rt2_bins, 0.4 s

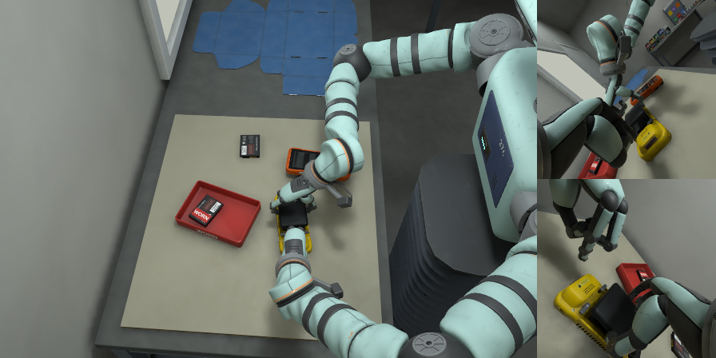R 477 27 59, 0 0 -100, 99 14 0, 39, tips 13 5 99, 13 75 99, 5 38 55. L 467 126 84, 3 -38 -92, -11 92 -39, 0, tips 18 -37 67, 15 -39 104, 5 -37 62. Base. Camera 465 593 981, 7 -58 -81, -100 -7 -3

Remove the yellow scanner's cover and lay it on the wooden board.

0 77 119 127 128 128 130 179 128 129 128 128 126 128 128 128 128 128 128 128 128 128 128 255 128 128 128 128 128 128 128 128 128 128 128 128
